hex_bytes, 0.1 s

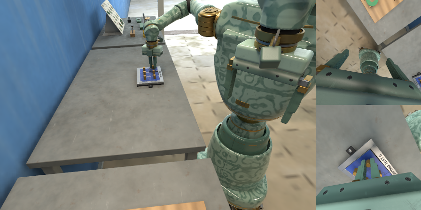R -47 475 1038, 0 100 -1, 93 0 -36, 13. L 194 239 319, 0 100 0, -71 0 71, 110. Base. Camera 516, -2 59 81, 100 4 0

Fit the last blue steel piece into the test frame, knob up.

7FF7FE819800800800FFC800800800800800800000800800800
